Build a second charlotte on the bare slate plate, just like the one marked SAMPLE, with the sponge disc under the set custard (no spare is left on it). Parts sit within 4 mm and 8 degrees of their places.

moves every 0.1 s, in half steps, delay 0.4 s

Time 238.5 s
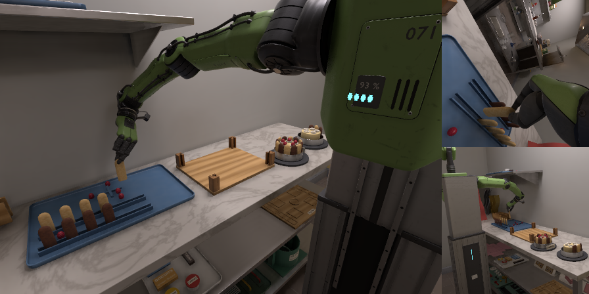C523 R413583420454582468557500418000t515536624i516557625m507545563r490543556e474508426

R504498502 B443501476
B439501473
B435502472
B433502470
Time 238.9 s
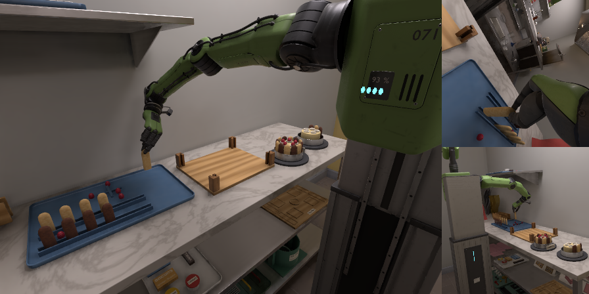C523 R430583439452582470553500415000t515536624i516557625m507545563r490543556e492508442

B430502469
B428502469
B426502468
R503498500 B426502468
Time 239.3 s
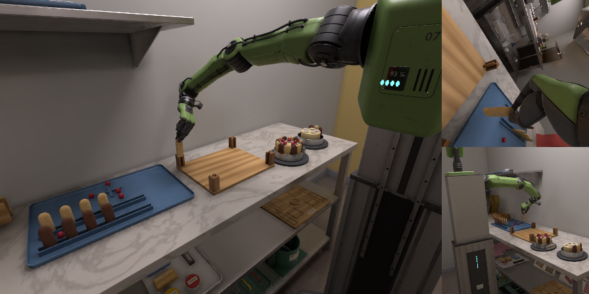C523 R458583467450582474546500411000t515536624i516557625m507545563r490543556e519508464

B427502468
B428502468
Rt502509498 B429502469
B431502470
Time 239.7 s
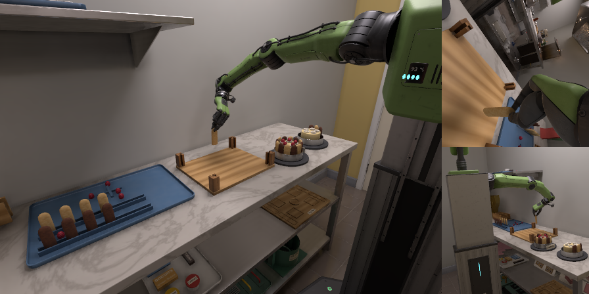C523 R494583497447582478538500407000t515536624i516557625m507545563r490543556e555508488

B433502471
B437502473
B440502474
B445502477
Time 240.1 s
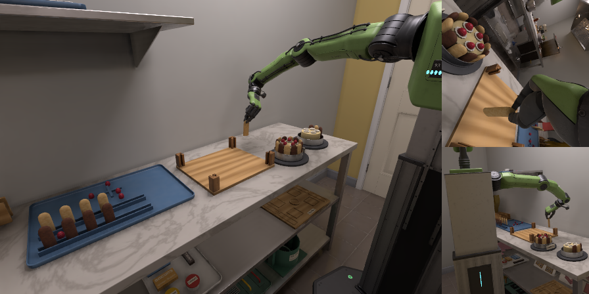C523 R533583523445582484529500404000t515536624i516557625m507545563r490543556e592508509

B450501479
B456501482
R495500497 B462501483
B468501486
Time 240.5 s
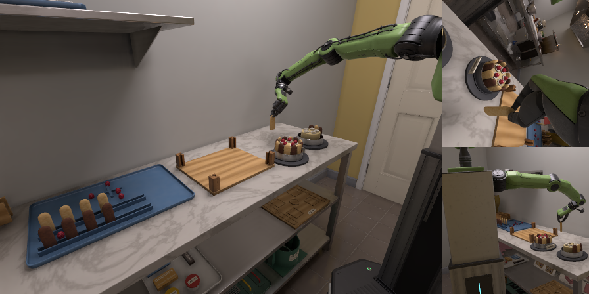C523 R570583544444582488520500402000t516536624i516557625m507545563r490543556e628508524

B474501490
B481501493
B488501496
B495500498
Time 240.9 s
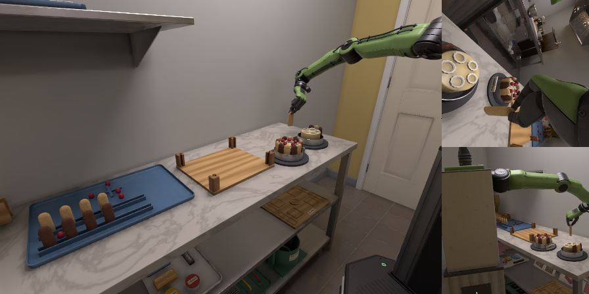C523 R597583556444582492514500401000t516536624i516557625m507545563r490543556e653508533

hold
hold
hold
hold
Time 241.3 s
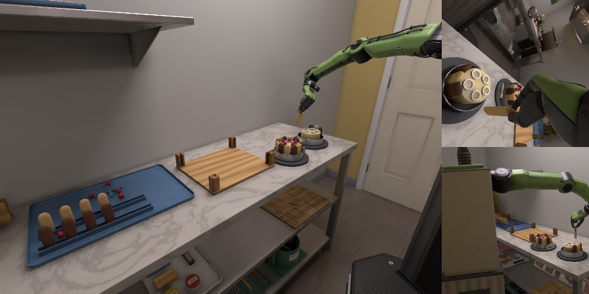C523 R609583561443582493512500401000t516536624i516557625m507545563r490543556e664508537

hold
hold
hold
R516498510
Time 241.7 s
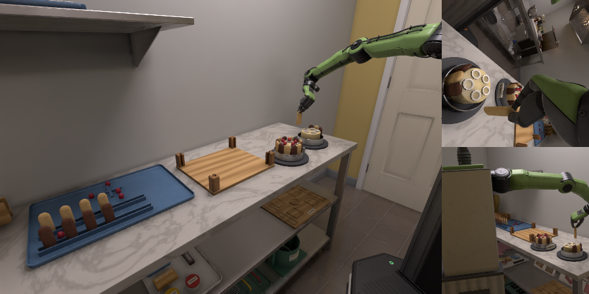C523 R608583561444582493512500401000t516536624i516557625m507545563r490543556e664508537

R534496524
R549496532503500500500
R555496533
R543496525503500500500
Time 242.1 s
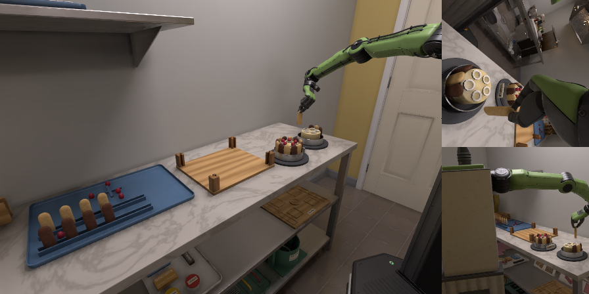C523 R609583561444582493512500401000t516536624i516557625m507545563r490543556e665508537

R525498516
R511500507
hold
hold
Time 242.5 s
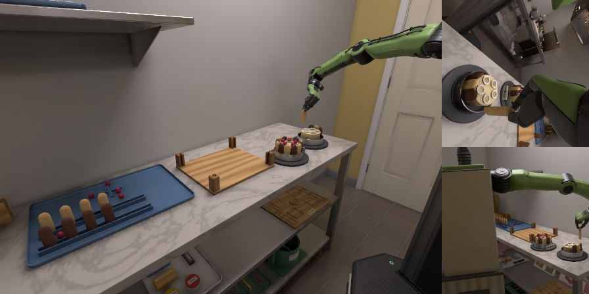C523 R618582567443582494512501401000t516536624i516557625m507545563r490543556e668510537

hold
hold
hold
R499498498
hold
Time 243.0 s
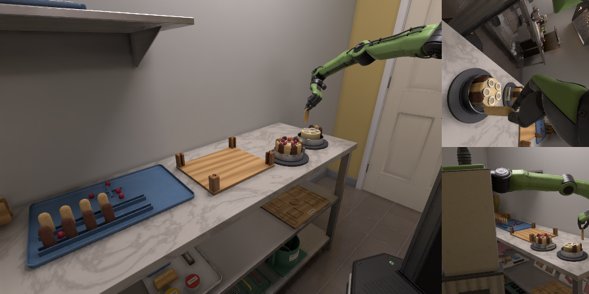C523 R621582569443582495512502401000t516536624i516557625m507545563r490543556e669510538

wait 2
R500504500
R500518500e500518500
R500534500e500536500
R500542500e500546500
R498536501e500538500
R500524500e500526500
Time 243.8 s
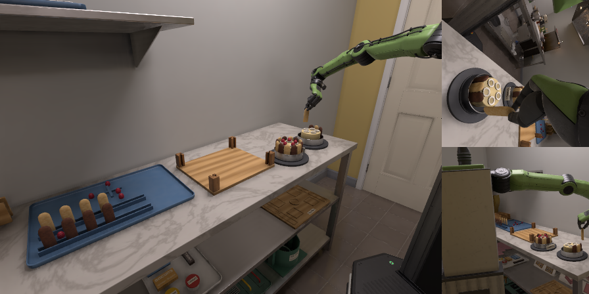C523 R621583569443582495512502401000t516536624i516557625m507545563r490543556e669510538

hold
hold
hold
Rt500509497
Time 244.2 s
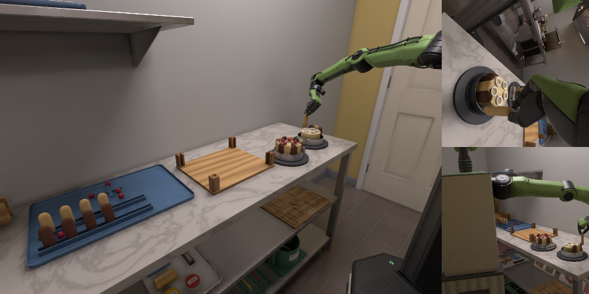C523 R621591569443582495512502401000t516536624i516557625m507545563r490543556e669518538

R500502500
R500504497
R501508492497498500500
R502510486
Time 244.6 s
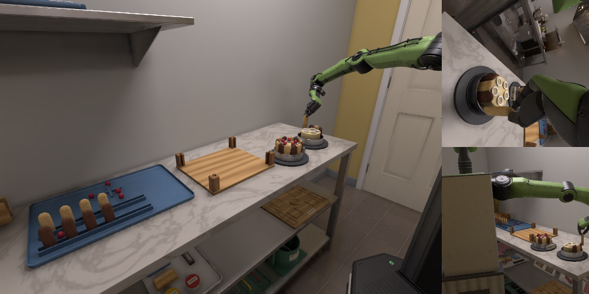C523 R621591569443582495512502401000t516536624i516557625m507545563r490543556e669520538

R502510486497498500500
R501508489
hold
hold
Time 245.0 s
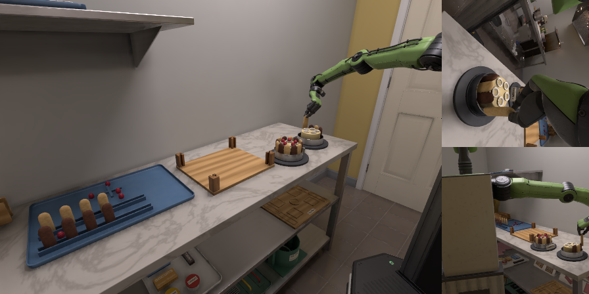C523 R621593568443582494513501401000t515537624i516557625m507545563r490543556e669520538

hold
R499498498497502500500
R500496497496502498500
R500496497496502498500
hold
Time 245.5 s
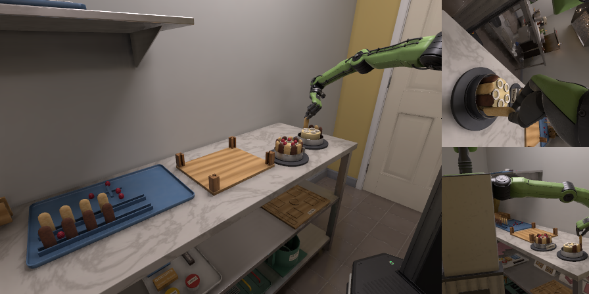C523 R622594566444582493513500401000t515537624i516557625m507545563r490543556e670520538

hold
R500500500500502500500
hold
R500500500500500500500
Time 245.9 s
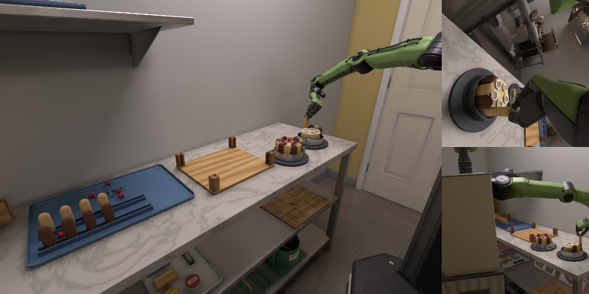C523 R622594566444583492512498401000t515537624i516557625m507545563r490543556e670520538

hold
R500510500e500512500
R500526500e500528500
R500540500e500540500
R500546500e500544500
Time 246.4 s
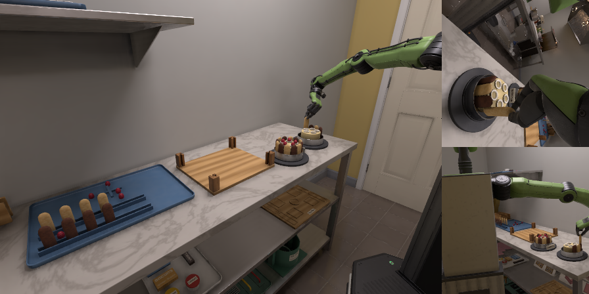C523 R621594566444583492511498401000t515537624i516557625m507545563r490543556e670520538

R500544500e500544500
R500532500e500538500
R500514500e500520500
hold
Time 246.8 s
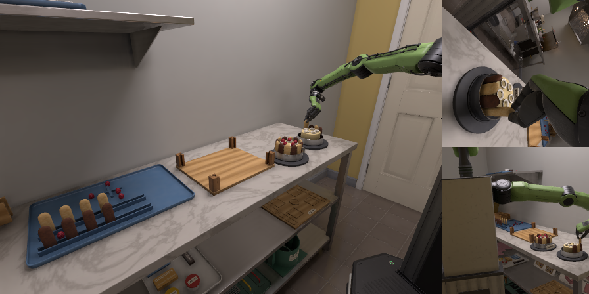C523 R621600566444583492511498401000t515537624i516557625m507545563r490543556e670525538

hold
hold
hold
Rt502507498i501493498
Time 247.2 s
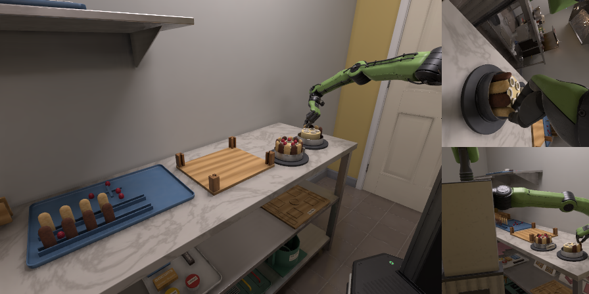C523 R621606566444583492511498401000t515537624i516557625m507545563r490543556e670533538

Rt500503499i500497499
Rt500499500i500501500
Rt500498500i500502500
Rt500497500i500503500
Rt500497500i500503500
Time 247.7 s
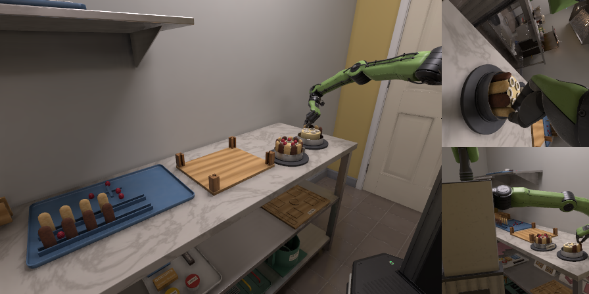C523 R621606566444583492511498401000t515537624i516557625m507545563r490543556e670532538

Rm500500502r500499502
Rm500499505r500499505
Ri499501500m500498508r500499506
Rm500499504r500499505
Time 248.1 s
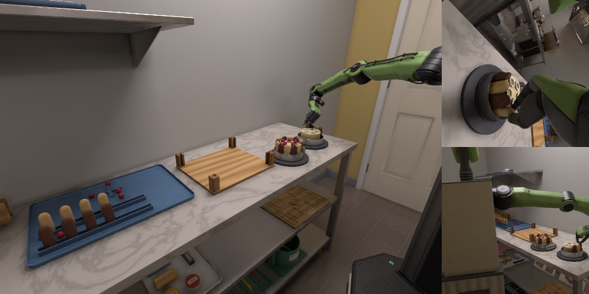C523 R622606566444583492511498401003t515534624i516559626m507545563r490543556e670532538

Rm500498504r500499505
Rm500499503r500499504
Rr500499503
Rm499500502
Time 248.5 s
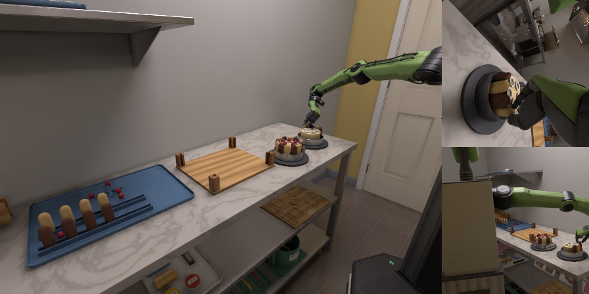C523 R622606566444583492511498401006t515532624i516562626m507544567r490542560e670532538

R500492500m499501502e500492500
R500478500e500478500
R500466497e500466500
R500468497m500501501e500468500
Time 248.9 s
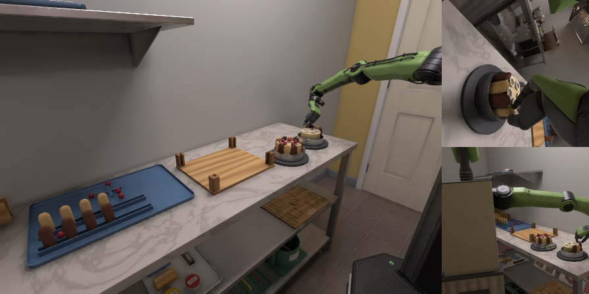C523 R622606566444583492511498401005t515532624i515562626m507542572r490540565e670532538

R502482499e500482500
Rm500500501
hold
hold
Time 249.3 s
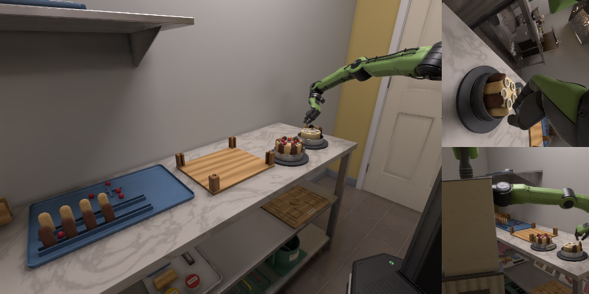C523 R621601566444583492511498401006t515532624i515562626m506543573r490540566e670528538

hold
hold
B502500501
B506500503
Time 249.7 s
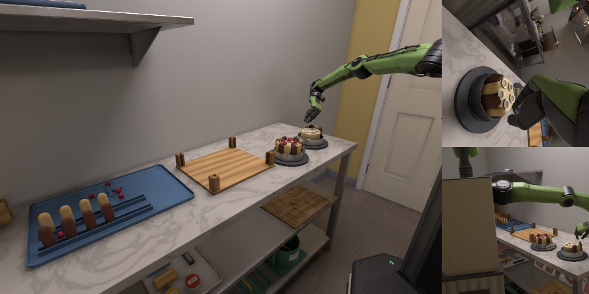C523 R622599566444583492511498401006t515532624i515562626m506543575r490540566e670526538

B512500506
R496500498 B519500509
B525500511
B530500514
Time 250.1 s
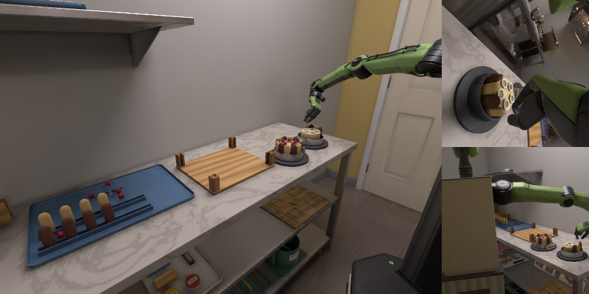C523 R621599566444582492511498401006t515532624i515562626m506543575r490540566e670526538

B536501517
B541501519
B546501519
R498500497 B551501521
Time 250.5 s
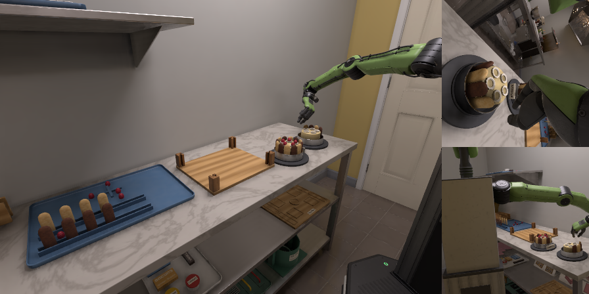C523 R608599561444582490514498401006t515532624i515562626m506543575r490540566e660526535

B555501524
B559501527
B563502529
B566502530
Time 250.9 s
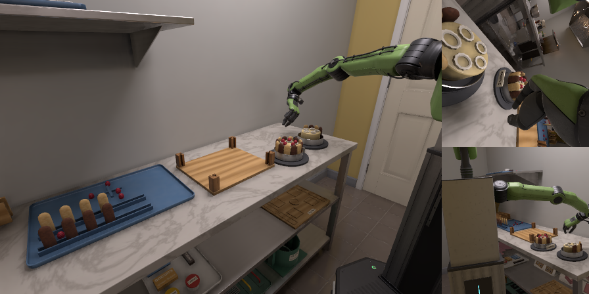C523 R583599550445582487520498402006t515532624i515562626m506543575r490540566e637526527

B568502530
B570502531
B573502532
B574502532
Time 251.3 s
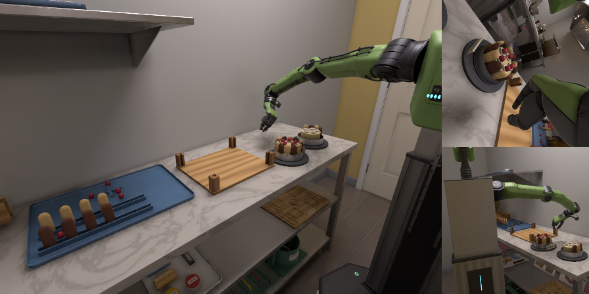C523 R547599531446582482528498404006t515532624i515562626m506543575r490540566e604526514

B575502534
B575503534
B575503534
B574502532
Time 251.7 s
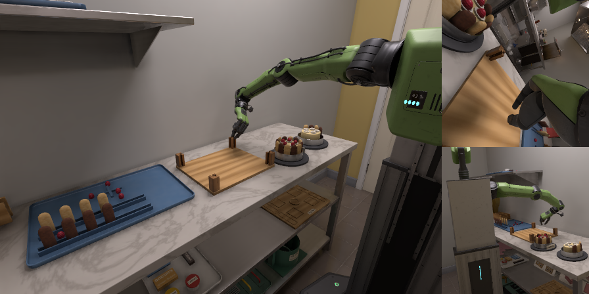C523 R508599507448583477537498407006t515532624i515562626m506543575r490540566e567526495

R502498499 B573502531
B571502532
B569502532
B567502529
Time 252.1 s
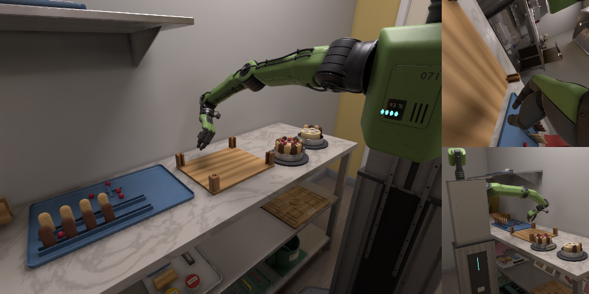C523 R469599476451583472546498411006t515532624i515562626m506543575r490540566e529526470

B564502528
B560502527
B555502524
B551502522
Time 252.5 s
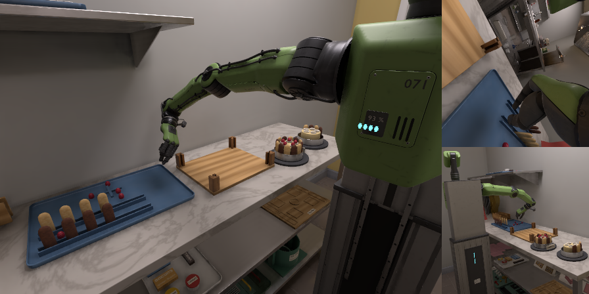C523 R436599444454583468554498416006t515532624i515562626m506543575r490540566e496526443

B547501519
B542501517
R502500503 B537501516
B532501515
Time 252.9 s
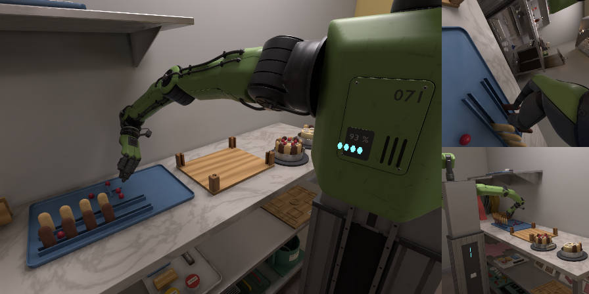C523 R410599414457583464561498421006t515532624i515562626m506543575r490540566e469526418

B526501511
B520501508
B514501505
B508500503
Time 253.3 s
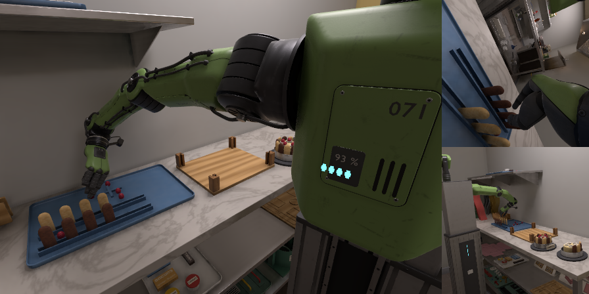C523 R394599393458583462565498424006t515532624i515562626m506543575r490540566e452526399

hold
hold
hold
hold
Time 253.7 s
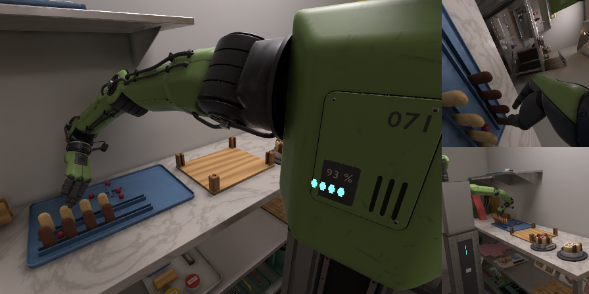C523 R387599384459583461567498425006t515532624i515562626m506543575r490540566e444526390

hold
hold
hold
hold
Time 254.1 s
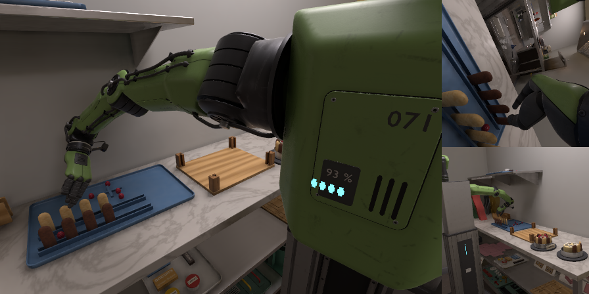C523 R388599384459583461567498425006t515532624i515562626m506543575r490540566e443526389

R488502484500504500500t500495500i500505500
R472504468501508502500
R462504456501510502500
R458506451501512502500t500498500
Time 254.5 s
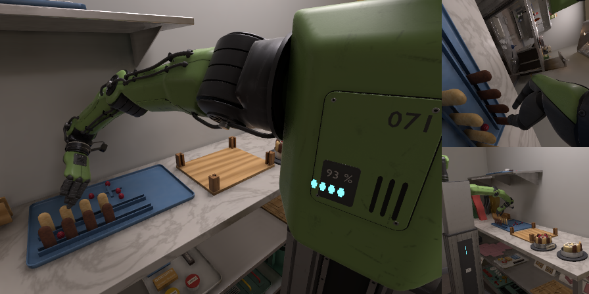C523 R387599384459583461567498426006t515532624i515562626m506543575r490540566e443526389

R469506461501512502500
R481504477500508503500
R491500489
hold
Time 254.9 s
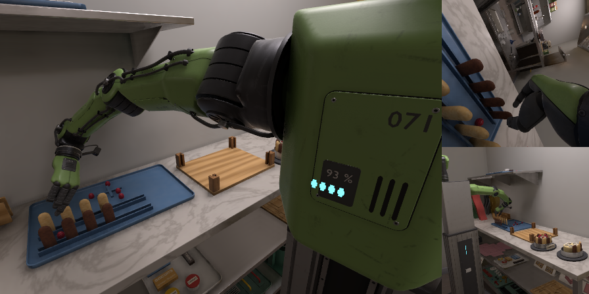C523 R381600377456583464562499422013t515527624i515567626m506543575r490540566e442525387

R500500500500500500500
R500500500
hold
hold
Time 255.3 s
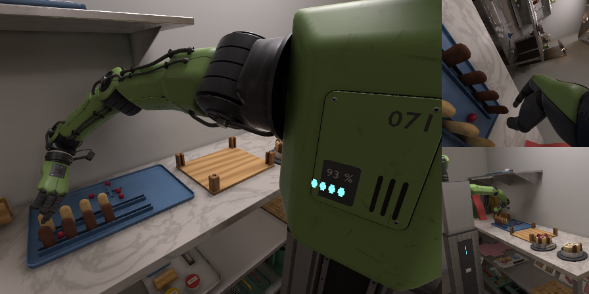C523 R377601372454582466558500419013t515527624i515567626m506543575r490540566e441524386

R501498502
R500500503
R501500502
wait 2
R500502490500498500500
R499504483
R499504480500496500500
R500504484
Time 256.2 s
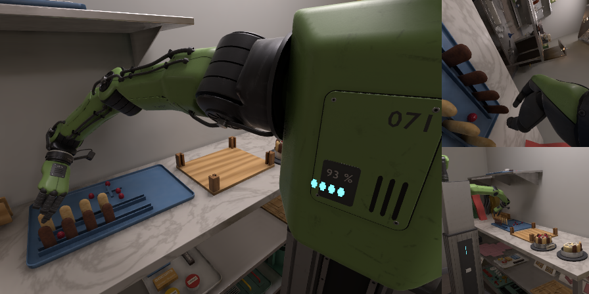C523 R378601373454582466558500419013t515527624i515567626m506543575r490540566e441524387

R500502490
hold
hold
hold
